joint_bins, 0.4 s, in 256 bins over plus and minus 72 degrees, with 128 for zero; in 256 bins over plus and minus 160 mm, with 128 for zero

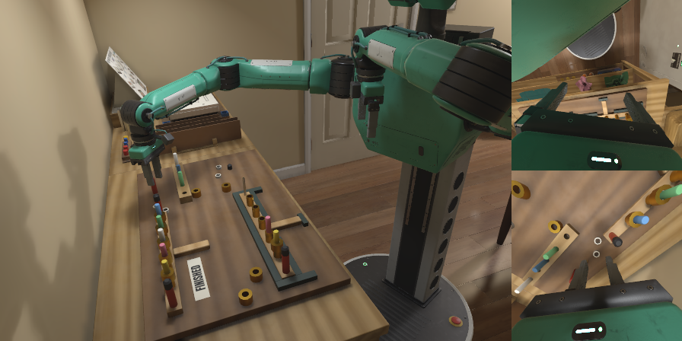R joints 97 51 -100 69 -84 87 -107, 699 -461 144, 0 1 -100, 83 56 1, 35. L joints 113 7 -76 129 119 -88 82, 247 -38 294, -1 0 -100, 67 74 -1, 110. Torso joints 623. Base. Camera 1006 483 678, -51 -70 -50, -78 62 -8

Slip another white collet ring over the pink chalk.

117 126 127 119 126 117 133 81 128 128 128 128 128 128 128 255 128 128 128 128
